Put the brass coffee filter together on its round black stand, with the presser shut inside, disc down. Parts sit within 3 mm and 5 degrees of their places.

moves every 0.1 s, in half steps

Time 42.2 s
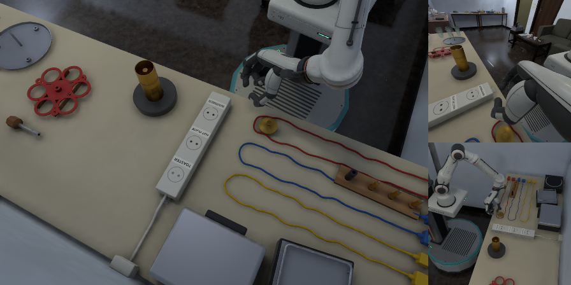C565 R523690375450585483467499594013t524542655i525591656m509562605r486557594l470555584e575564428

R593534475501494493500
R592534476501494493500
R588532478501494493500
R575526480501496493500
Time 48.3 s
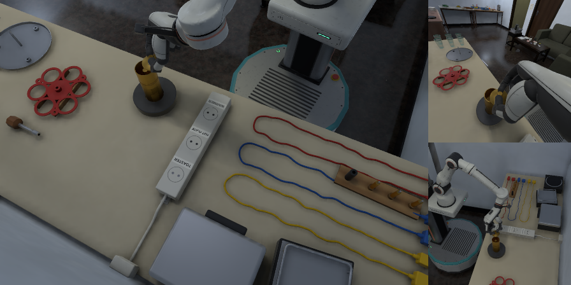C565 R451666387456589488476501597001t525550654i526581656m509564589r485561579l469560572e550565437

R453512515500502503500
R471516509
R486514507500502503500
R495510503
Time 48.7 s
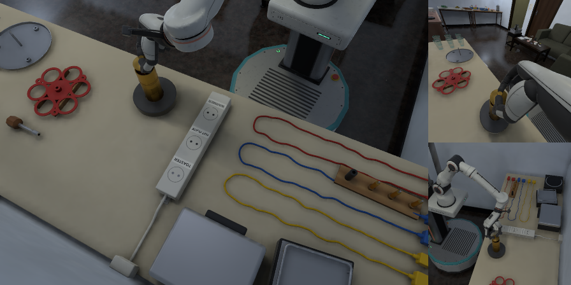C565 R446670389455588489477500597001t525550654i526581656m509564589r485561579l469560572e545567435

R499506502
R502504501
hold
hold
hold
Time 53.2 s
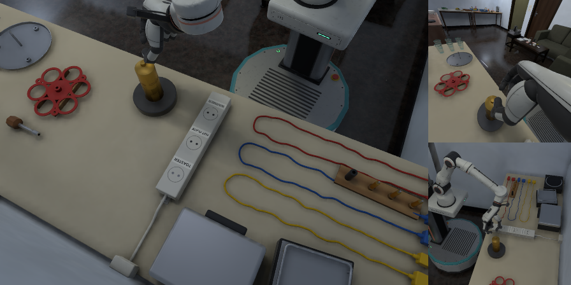C565 R452657390454588489477501597011t525542654i525590656m509561600r486558587l469556579e551563440

R565466514m499501506l500500504
R563484513r500500503l501500502
R546494511r500500503l501500502
R528498508m500500501r500500503l501500502
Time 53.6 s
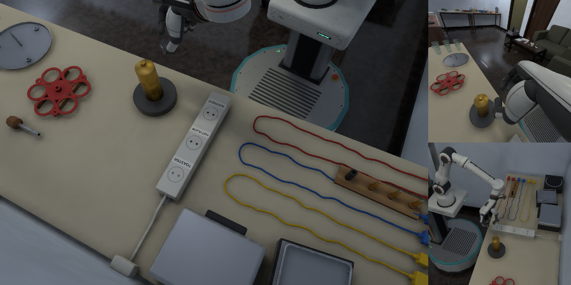C565 R464654392454588489477500597012t524543655i525591656m509561604r486558591l469556582e559558446

R513500503r500500503l500500502
R506500502r500499502
Rm500501501l501499501
Rl501499501
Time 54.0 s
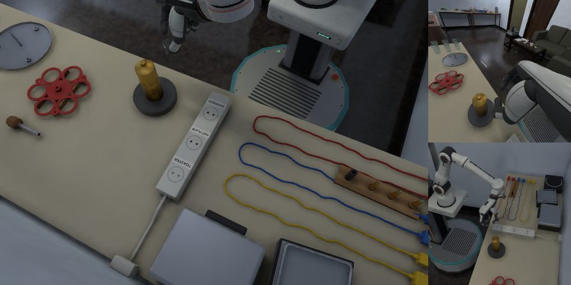C565 R465654392454588489477500597012t524543655i525591656m509561605r486557594l470556584e559558447

hold
hold
hold
hold
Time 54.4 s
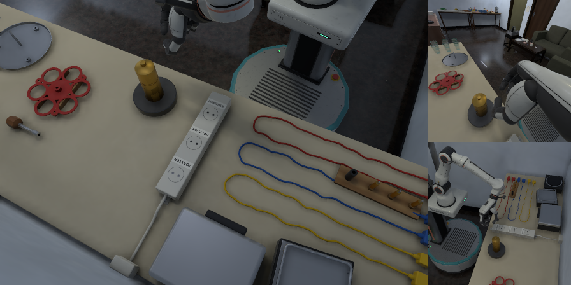C565 R465654392454588489477500597012t524543655i525591656m509562605r486557594l470555584e559558446

hold
hold
hold
hold
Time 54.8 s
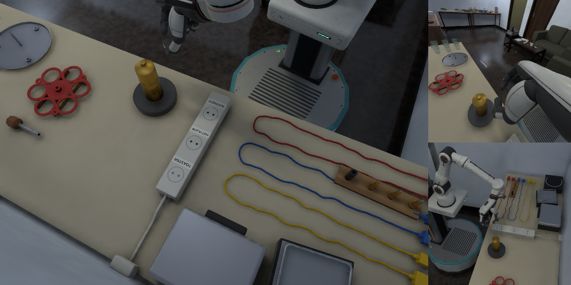C565 R465654392454588489477500597012t524543655i525591656m509562605r486557594l470555584e559558446

done
